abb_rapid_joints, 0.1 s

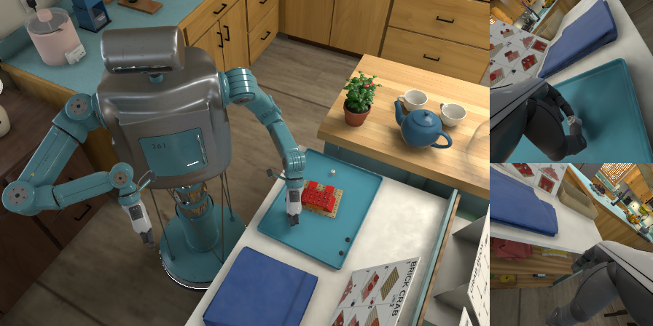R joints 71 45 -90 144 -151 92 -93, 352 -122 983, 0 0 -100, 99 16 0, 54, tips 15 0 124, 16 95 125, 6 43 74. L joints -27 21 20 124 37 -59 -14, 310 357 831, 3 0 -100, -99 15 -3, 5, tips 18 -31 107, 18 -59 109, 6 -43 75. Torso joints 366. Base. Camera 1050 115 2130, -62 8 -78, 19 98 -6
T_ROB_R: MoveAbsJ [70.8,45.0,-89.5,143.9,-150.6,92.4,-93.1], vmax, fine, tool0;
T_ROB_R: g_MoveTo 54.3;
T_ROB_R: Set_thumb [15.3,-0.3,124.1];
T_ROB_R: Set_index [15.6,94.5,125.0];
T_ROB_R: Set_middle [6.2,43.4,74.4];
T_ROB_L: MoveAbsJ [-27.4,20.7,20.0,124.4,36.7,-59.0,-14.2], vmax, fine, tool0;
T_ROB_L: g_MoveTo 5.4;
T_ROB_L: Set_thumb [17.9,-30.9,107.1];
T_ROB_L: Set_index [18.4,-59.1,108.5];
T_ROB_L: Set_middle [6.2,-43.4,74.6];
Set_torso [365.5];
Set_base [0.0,0.0,0.0];

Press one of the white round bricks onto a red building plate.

T_ROB_R: g_MoveTo 55.0;
T_ROB_R: Set_thumb [15.3,-0.5,124.0];
T_ROB_R: Set_index [15.6,95.0,125.0];
T_ROB_R: Set_middle [6.2,43.4,74.2];
T_ROB_L: g_MoveTo 2.5;
T_ROB_L: Set_thumb [17.9,-32.9,105.1];
T_ROB_L: Set_index [18.4,-56.1,106.5];
T_ROB_L: Set_middle [6.1,-42.8,74.3];
